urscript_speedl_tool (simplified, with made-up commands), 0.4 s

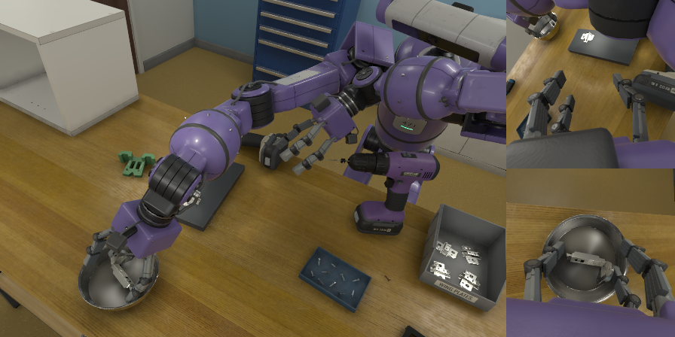R -216 606 348, -47 85 -22, -69 -20 69, 93. L 124 513 643, -72 63 -28, -21 18 96, 83. Camera 648, 5 67 74, 100 -8 0

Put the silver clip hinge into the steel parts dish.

right: speedl(in_tool([0.000, 0.000, 0.000, 0.00, 0.00, 0.00]), a=5)
right: rq_move(71)
left: speedl(in_tool([0.000, 0.001, 0.000, 0.00, 0.00, 0.00]), a=5)
left: rq_move(0)
